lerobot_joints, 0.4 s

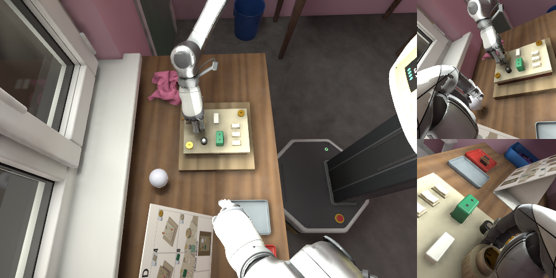R joints 82 40 -123 73 -9 34 75, 634 -95 89, 0 -1 -100, -8 100 -1, 44, tips 14 21 134, 26 82 135, 7 81 135, -11 44 64. L joints 118 82 -135 130 104 -16 -10, 532 268 288, 0 0 -100, -50 86 0, 74, tips 9 10 133, 16 -112 134, 6 -47 80, -11 -43 71. Torso joints 799. Base. Camera 578 290 871, 2 -37 -93, -100 0 -3
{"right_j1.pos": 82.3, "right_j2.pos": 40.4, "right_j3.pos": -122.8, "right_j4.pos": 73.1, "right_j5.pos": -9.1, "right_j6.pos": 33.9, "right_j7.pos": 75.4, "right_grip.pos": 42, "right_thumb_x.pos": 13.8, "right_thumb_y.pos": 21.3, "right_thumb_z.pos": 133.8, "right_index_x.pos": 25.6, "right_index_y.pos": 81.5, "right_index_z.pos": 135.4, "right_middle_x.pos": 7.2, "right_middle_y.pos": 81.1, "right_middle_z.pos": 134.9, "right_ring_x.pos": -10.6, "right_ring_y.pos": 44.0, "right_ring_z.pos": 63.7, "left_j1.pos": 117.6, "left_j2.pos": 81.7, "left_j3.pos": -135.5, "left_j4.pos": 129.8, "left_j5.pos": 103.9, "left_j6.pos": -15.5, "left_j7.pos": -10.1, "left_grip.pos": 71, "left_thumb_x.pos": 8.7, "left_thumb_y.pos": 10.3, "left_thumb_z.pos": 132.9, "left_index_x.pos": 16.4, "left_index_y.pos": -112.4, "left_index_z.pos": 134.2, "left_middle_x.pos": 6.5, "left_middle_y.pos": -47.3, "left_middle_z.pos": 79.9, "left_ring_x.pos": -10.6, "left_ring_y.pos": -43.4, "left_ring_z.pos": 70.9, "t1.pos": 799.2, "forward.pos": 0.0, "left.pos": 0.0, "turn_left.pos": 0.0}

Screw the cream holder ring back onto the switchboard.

{"right_j1.pos": 85.4, "right_j2.pos": 44.8, "right_j3.pos": -127.0, "right_j4.pos": 97.5, "right_j5.pos": 2.3, "right_j6.pos": -16.0, "right_j7.pos": 105.4, "right_grip.pos": 28, "right_thumb_x.pos": 14.8, "right_thumb_y.pos": 39.3, "right_thumb_z.pos": 130.3, "right_index_x.pos": 24.4, "right_index_y.pos": 71.2, "right_index_z.pos": 134.4, "right_middle_x.pos": 6.9, "right_middle_y.pos": 72.3, "right_middle_z.pos": 132.8, "right_ring_x.pos": -10.6, "right_ring_y.pos": 45.4, "right_ring_z.pos": 60.8, "left_j1.pos": 117.5, "left_j2.pos": 81.6, "left_j3.pos": -135.4, "left_j4.pos": 129.7, "left_j5.pos": 104.0, "left_j6.pos": -15.6, "left_j7.pos": -10.3, "left_grip.pos": 71, "left_thumb_x.pos": 8.8, "left_thumb_y.pos": 9.8, "left_thumb_z.pos": 133.3, "left_index_x.pos": 16.1, "left_index_y.pos": -112.4, "left_index_z.pos": 134.2, "left_middle_x.pos": 6.3, "left_middle_y.pos": -46.8, "left_middle_z.pos": 79.9, "left_ring_x.pos": -10.6, "left_ring_y.pos": -43.8, "left_ring_z.pos": 70.6, "t1.pos": 799.2, "forward.pos": 0.0, "left.pos": -0.1, "turn_left.pos": 0.0}
